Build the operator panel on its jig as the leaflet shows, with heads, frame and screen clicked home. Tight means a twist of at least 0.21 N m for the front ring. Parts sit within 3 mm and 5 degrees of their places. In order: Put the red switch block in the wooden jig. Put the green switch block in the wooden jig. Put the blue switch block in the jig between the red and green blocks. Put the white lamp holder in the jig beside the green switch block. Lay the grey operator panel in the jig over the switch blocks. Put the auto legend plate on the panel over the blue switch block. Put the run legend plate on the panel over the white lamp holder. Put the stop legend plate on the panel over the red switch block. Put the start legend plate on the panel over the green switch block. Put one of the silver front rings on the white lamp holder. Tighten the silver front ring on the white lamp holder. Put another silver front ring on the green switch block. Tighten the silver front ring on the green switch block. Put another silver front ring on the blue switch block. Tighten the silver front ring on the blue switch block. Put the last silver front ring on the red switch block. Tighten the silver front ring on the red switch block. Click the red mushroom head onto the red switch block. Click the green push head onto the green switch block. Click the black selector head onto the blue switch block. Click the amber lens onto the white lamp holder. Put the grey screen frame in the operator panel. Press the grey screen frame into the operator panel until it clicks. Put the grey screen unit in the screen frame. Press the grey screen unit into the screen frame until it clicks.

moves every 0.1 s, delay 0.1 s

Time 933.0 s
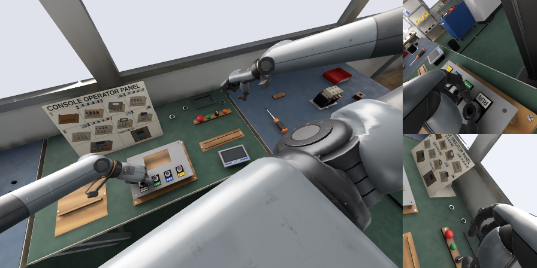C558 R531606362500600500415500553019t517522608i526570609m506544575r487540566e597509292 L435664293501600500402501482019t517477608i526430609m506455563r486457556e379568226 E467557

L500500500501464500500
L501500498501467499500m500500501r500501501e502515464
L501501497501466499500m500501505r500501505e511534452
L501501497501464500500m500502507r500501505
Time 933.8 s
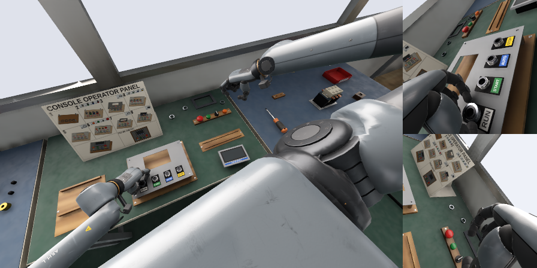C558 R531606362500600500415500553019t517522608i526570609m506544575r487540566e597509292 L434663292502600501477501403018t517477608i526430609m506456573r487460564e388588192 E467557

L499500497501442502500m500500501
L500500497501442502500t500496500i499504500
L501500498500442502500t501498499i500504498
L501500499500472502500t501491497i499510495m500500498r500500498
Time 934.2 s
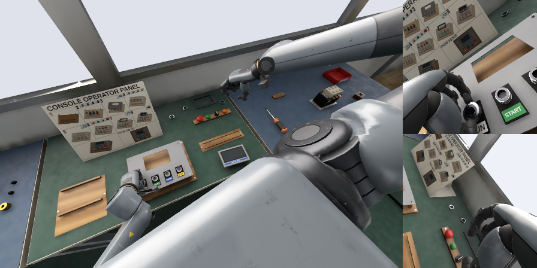C557 R531606362500600500415500553019t517522608i526570609m506544575r487540566e597509292 L433663291501600502550501413013t517474608i526433610m506456574r487460567e418610182 E467557

L500501501500518502500t503484493i499516491m500500497r500500497e477489495
L499501502500547501500t503483493i499517491m500500497r500500497
L498501502500556499500t503481493i499518491m500500497r500500497
L499501503500558499500m500500497r500500497e429450512
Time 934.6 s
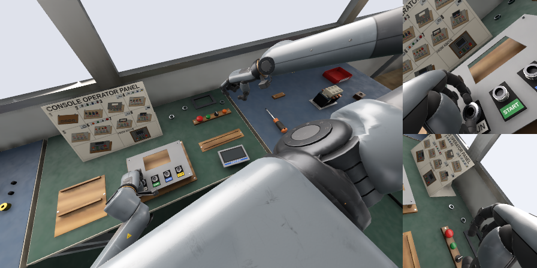C558 R531606362499600500415500553019t517522608i526570609m506544575r487540566e597509292 L433663291499600502533502405012t517474607i526434609m506456571r487460564e415609182 E467557

L501501503499557499500t503482493m500500497r500500497
L501501503499552499500t503483493i499517491m500500497r500500497
L501501503500544498500t503484493m500500497r500500497
L501501502500539498500i499515492m500500497
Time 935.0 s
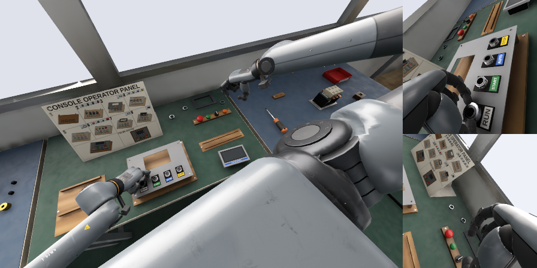C558 R531606362500600500415500553019t517522608i526570609m506544575r487540566e597509292 L434664292500600502454501411012t516474608i526435609m506456567r487460560e387587192 E467557

L501500502500536499500t503485494i499514493m500500497r500499498
L500500502499534499500m500499498
L501500502499533499500t503486495i499513494r500499499
L501500502499535500500t502487495m500499499r500498499
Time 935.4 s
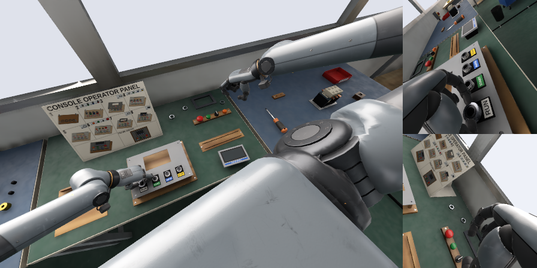C558 R531606362500600500415500553019t517522608i526570609m506544575r487540566e597509292 L434664292501600501415502447012t517474608i526435609m506456564r487459557e377568213 E467557

R499500500 L502500500499543499500
L503500500499552499500t501488495i499512494
L503500500499556499500
L503500500499558499500t501491497i499509496
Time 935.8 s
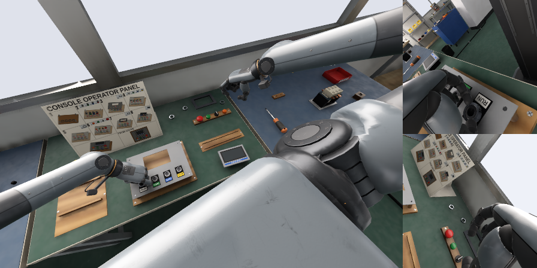C558 R531606362500600500415500553019t517522608i526570609m506544575r487540566e597509292 L435664292501600501401501511012t517474608i526435609m506455563r486457556e379567228 E467557

L503499499499558499500t501497499i500503499e522505547
L502499499499554500500t500501500i500499500
L501499500499535501500t500502500
L501500500499514501500t500503500i500499499
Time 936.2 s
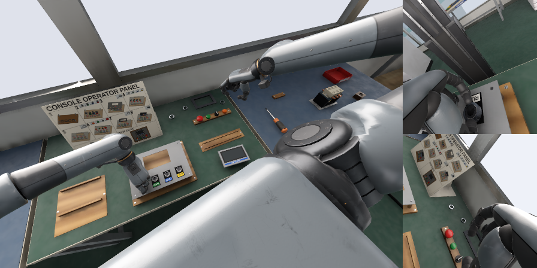C558 R530606362500600500415500553019t517522608i526570609m506544575r487540566e597509291 L436664291502600499433502574013t517474608i526433610m506455563r486457556e387570245 E467557

Lt500503500i500499499
Lt500503500i500498499
R500500500 L500500500500496500500i500498500
L500500501500476500500
